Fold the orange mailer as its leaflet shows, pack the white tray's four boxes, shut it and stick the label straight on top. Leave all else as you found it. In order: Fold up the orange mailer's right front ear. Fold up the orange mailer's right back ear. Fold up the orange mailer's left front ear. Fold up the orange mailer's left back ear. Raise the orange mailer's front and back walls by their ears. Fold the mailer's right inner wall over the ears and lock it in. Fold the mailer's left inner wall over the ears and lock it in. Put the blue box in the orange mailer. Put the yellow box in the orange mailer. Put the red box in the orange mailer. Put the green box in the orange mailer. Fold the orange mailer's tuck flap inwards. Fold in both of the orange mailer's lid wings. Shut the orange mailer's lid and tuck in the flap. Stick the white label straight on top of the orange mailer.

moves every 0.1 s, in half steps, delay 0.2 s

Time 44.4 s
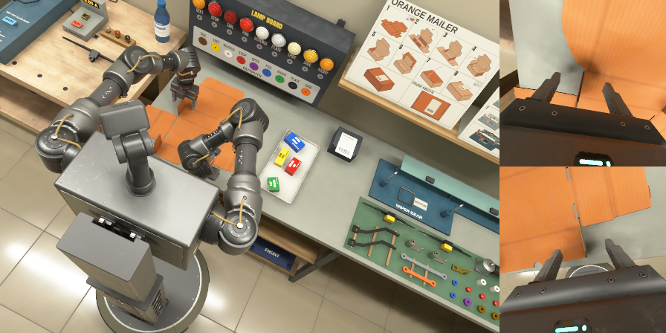C562 R521838412517588544593500464080e546738411 L490839491499600496593500464080e450744454

hold
hold
hold
L501498498
L499498497
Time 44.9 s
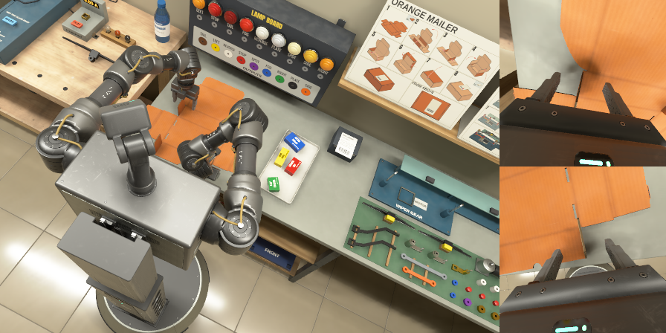C562 R521838412517588544593500464080e545739411 L490839491499600497593500464080e450744454

hold
hold
hold
hold
R500500500500500500460 L500500500500500500460
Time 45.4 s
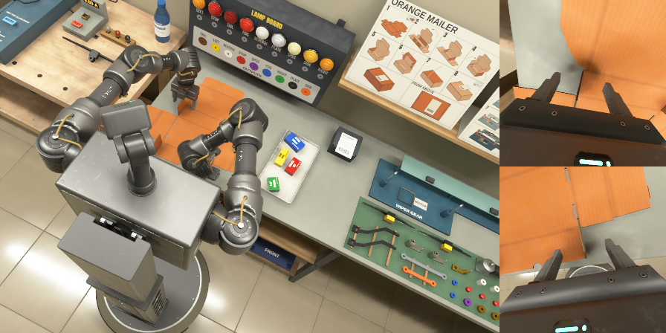C562 R521838412517588544593500464080e545739411 L490839490499600496593500464080e450743455

R498500499500500500460 L500500500500500500460
R498500499500500500460 L500500500500500500460
R501500498500500500460
R501500498500500500460
R500500500500500500460
R500500500500500500460
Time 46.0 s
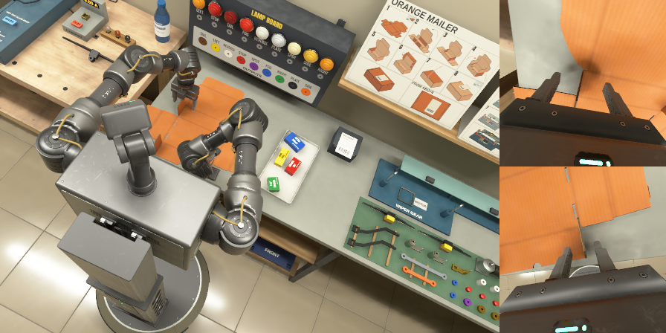C562 R521838412517588544593500464040e545739411 L490839491499600496593500464080e450743455

L498500499500500500460
L498500499500500500460
L500498500500500500460
hold
hold
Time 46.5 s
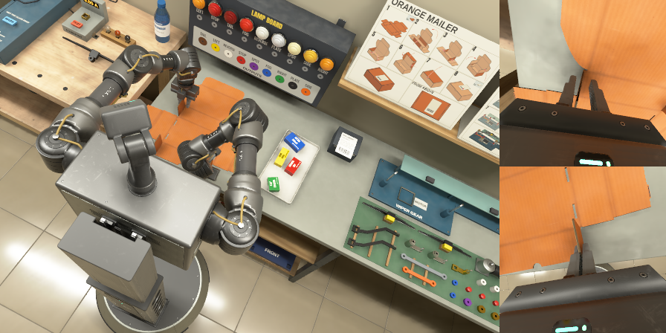C562 R521838412517588544593500464002e545739411 L490839490499600496593500464011e450743455

hold
hold
R499498502493500503500 L498500499
R500492507480500508500 L497502501502500501500
R502488511468500512500 L496502502
R506488513463500516500
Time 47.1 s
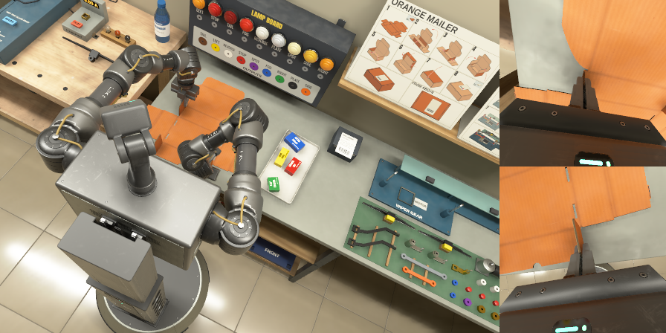C562 R521838412516591539593499464002e551737410 L490839491499600497593500464002e450743455

R504488515463500516500 L497502501503500499500
R503490514461500515500 L497498498509500497500
R502490516461500515500 L495494497520500492500
R503492517461502515500 L494490494529500488500
R505492518463502516500 L494488491533500486500e420476519
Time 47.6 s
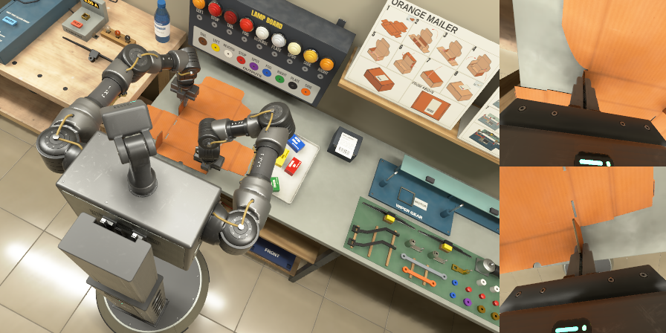C562 R522835415504600507594499465003e570733406 L489838490500600504594501465002e444741457

R507494519463502516500 L496486488536502485500
R507496519463502516500 L496488485537502484500
R507500519462502513500 L497488483537502484500
R507502522468500512500 L495490482537502484500
R508508524475500510500 L495490482536502485500
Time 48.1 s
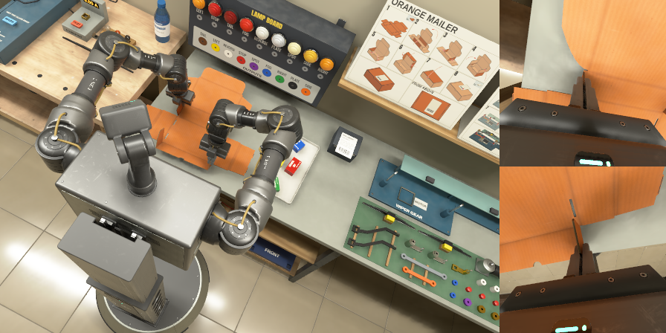C562 R523832419491597478594500465002e572734405 L488835488511594532594501465002e427738460

R509516530487502506500 L496492481536502485500
R512526537503502499500 L499494480536502485500
R514538540518502495500 L498496477534504484500
R516548542528502490500 L498498477530504487500
R513552538535502487500e513508494 L498502477524504489500
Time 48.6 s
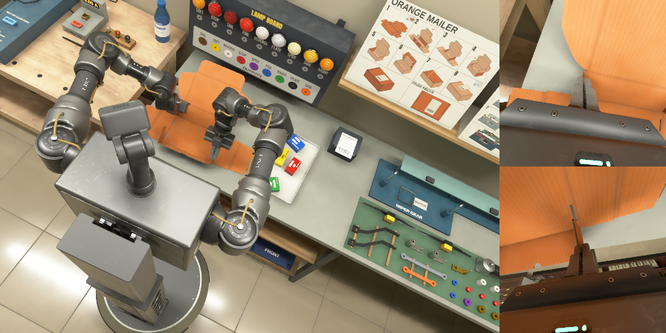C562 R526833425487593465594500465003e566736407 L486831484522574563594501466002e422742460

R511554531542502484500 L498508474
R506550523544502484500 L495518471494504501500e503504499
R504544515542502484500 L494530462479504506500e503500499
R502538511542504484500 L491540456471504512500e504502501
R502532508540504486500 L489550455465504513500
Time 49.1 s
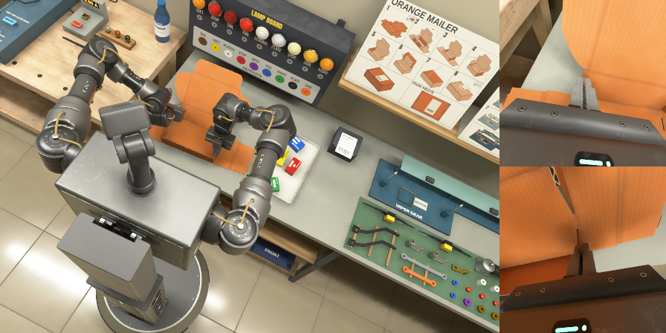C562 R529840432497600491594500466003e570736406 L484831481526565572594500466003e422745460

R498528506528502490500 L490556460462504513500
R496526502503500499500 L493560467461504515500
R497522501485502504500 L495554475465502513500
R499516502487502506500 L497542486475502510500
R500514500 L502530494
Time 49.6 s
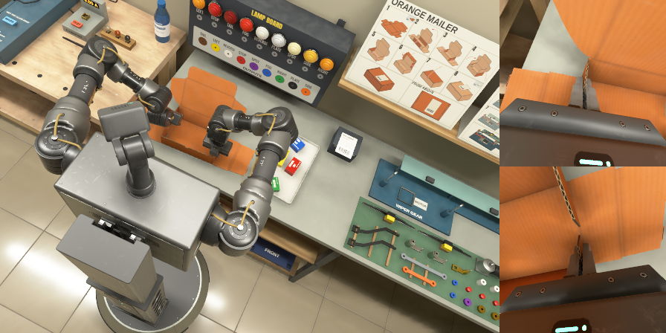C562 R529843433503600508594500465003e570737406 L482837472520581555594500465003e422745460

hold
R499512502
L502522501496502502500
L501524498503502499500
L501526498509502497500
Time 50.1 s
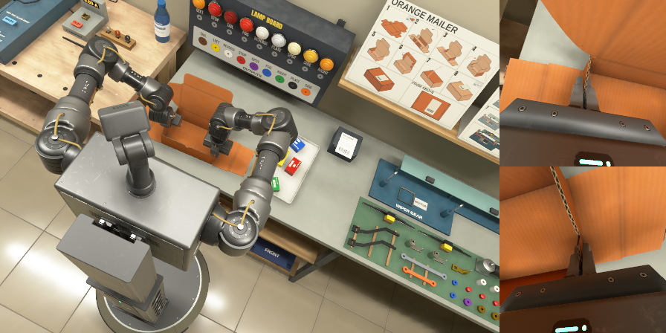C562 R529843433502600505594500465003e570737405 L481839471518584550594500465002e422745460

L499526497515500496500
L499526497515500496500
L500524500508500498500
hold
hold
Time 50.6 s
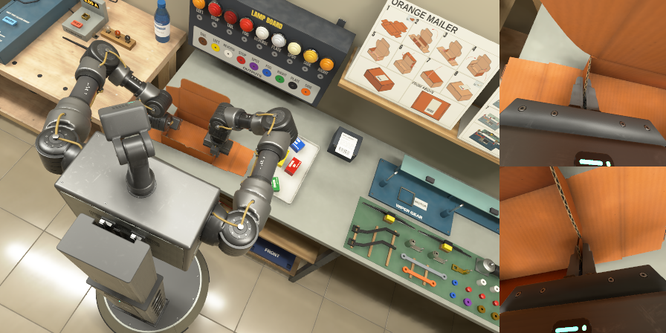C562 R529843433502600505593500464003e570737405 L481840470521578559594500466002e422749460

R499512502500500500540
R499512502500500500540
R499512502500500500540
R502508501500500500539
hold
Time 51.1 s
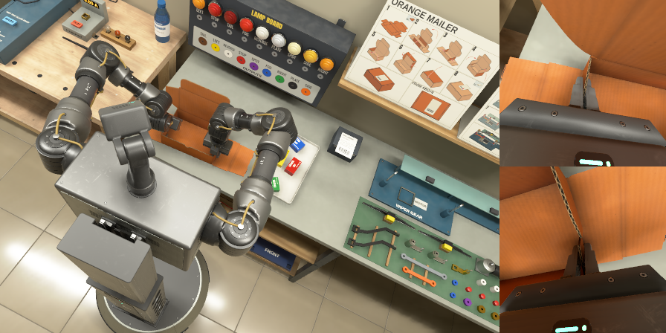C562 R528844433502600505594500465031e570738406 L481840470521578559594500466002e422749459

hold
R499498502
R497466493
R495428482
R499408480503502502500
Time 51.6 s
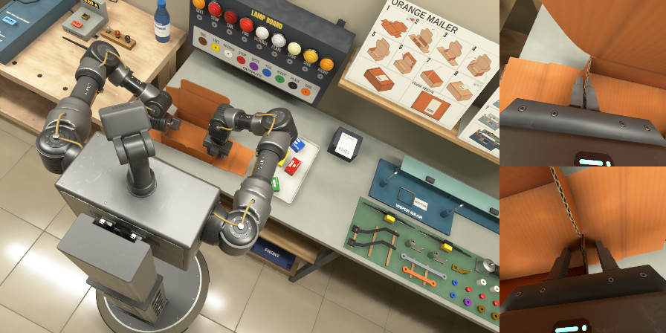C562 R528842432501600505594500465048e571737405 L481840470521578559594500466002e422749459

R513414484508502506500
R549436501523504513500
R587460517536508521500e637482420
R611476528543510529500e667506385 L498524499503502492500
R617478530547508531500 L498524499500500486500
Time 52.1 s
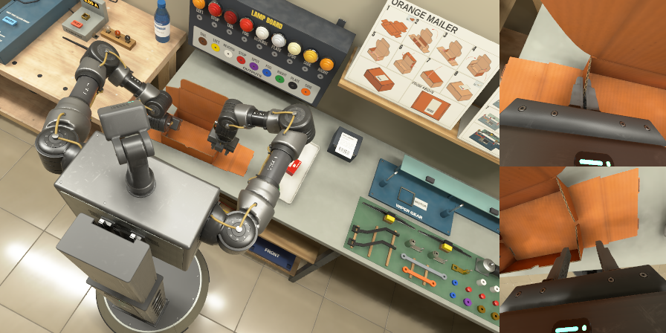C562 R536823430494598520592513463048e589724396 L481840470521578559594500466002e423749459

R614478530548508529500 L497524501498500477500
R609480527546510528500 L497524501497500476500
R603498515540508531500 L496524502496498473500e421532489
R596522504530506534500 L496522502497498476500e426538485
R582544492522502536500 L497522501499498483500
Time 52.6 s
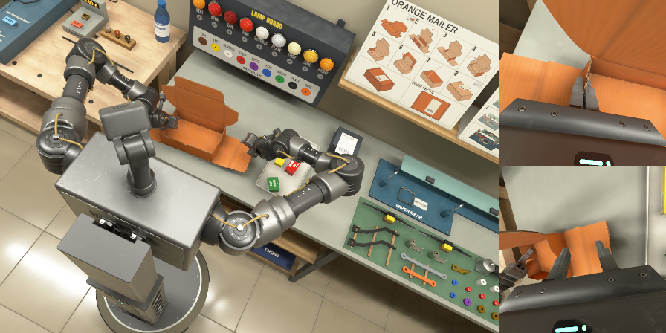C562 R566819435472577558580552469048e623736358 L481840471535577554592482465002e408749459

R567556486516500534500
R526560493510500525500 L500522500505496496500
R488558507507500514500
R453554520503500507500
R441552524e476540547
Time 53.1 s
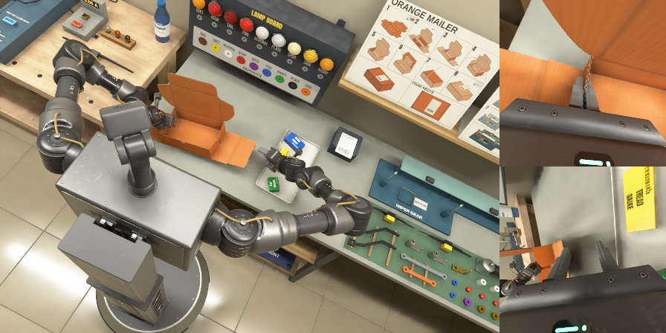C562 R575830433458563566567570476048e628751341 L481840471539576552591477466002e401751458

R451532520e481524540 L501524498508498506500
R465506513e490504527 L503524499512498515500
R467474514 L504524498515498522500
R453452520 L504524498513498523500
R436442527 L504526498513500520500
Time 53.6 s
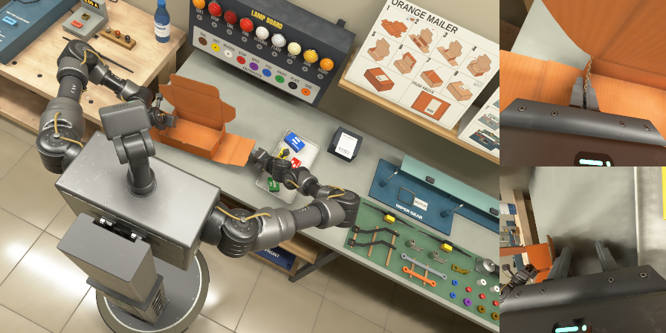C562 R563834437457562566566571475048e624755350 L481840471530577556593488466002e408751459

R424446531 L503526499512500518500
R417460531 L503524499511500512500
R419478532 L500524500
R421492532e463502564 L500524500506502502500
R430500530
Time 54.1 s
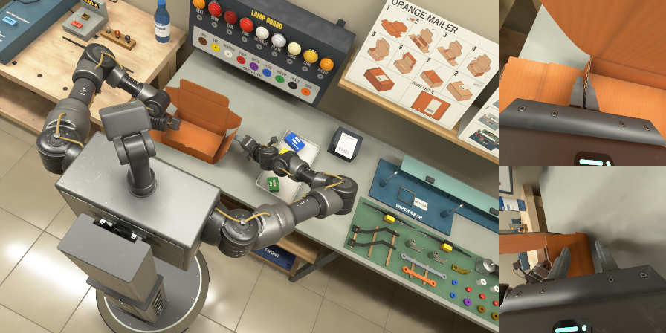C562 R546824443458562566566571475048e619752361 L481840470521578559594500466002e419752459

R442508526500502493500
R453514524502504487500
R466518518495504478500
R477522513489502469500
R486522510487500462500
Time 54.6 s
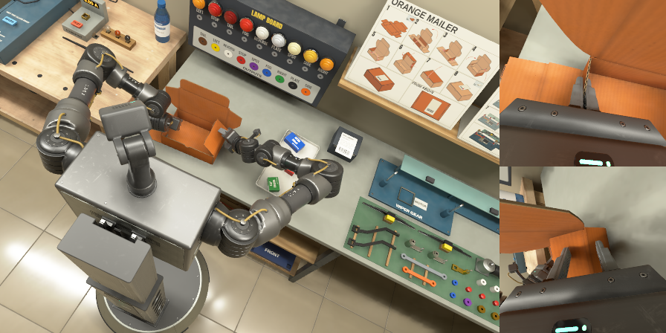C562 R533825448464566566571565474048e610753375 L481840470521578559594501466002e420752459

R491524506485500461500e434458574
R497526505485500461500e423458574
R497528505485500461500
R498528506485500461500
R499528504483500460500
